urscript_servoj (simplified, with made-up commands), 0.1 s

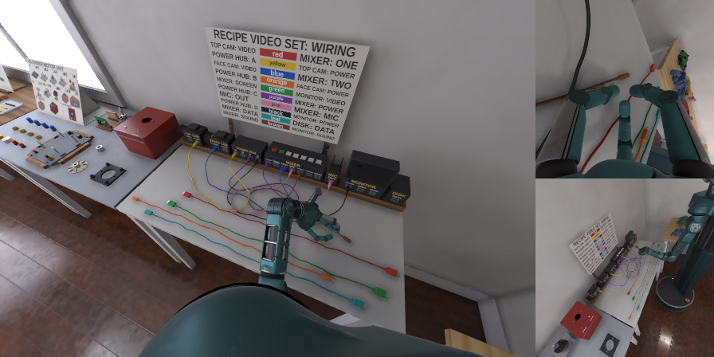R joints 26 10 104 -35 -82 136, 335 -335 43, -50 -69 -52, -85 30 43, 19, tips 0 -18 152, 15 9 152, -15 9 152. Torso joints 663. Base. Head -18 50. Camera 104 -23 704, 61 -20 -76, -30 -95 0
servoj([0.4619, 0.1762, 1.8208, -0.6147, -1.4248, 2.3755])
rq_move(222)
set_thumb([0.000, -0.018, 0.152])
set_index([0.015, 0.009, 0.152])
set_middle([-0.015, 0.009, 0.152])
set_torso([0.663])
set_base([0.000, 0.000, 0.0000])
set_head([-0.3085, 0.8693])

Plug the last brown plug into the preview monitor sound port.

servoj([0.4582, 0.1744, 1.8189, -0.6209, -1.4223, 2.3771])
set_index([0.016, 0.009, 0.152])
set_middle([-0.016, 0.009, 0.152])
set_base([0.000, 0.000, -0.0004])
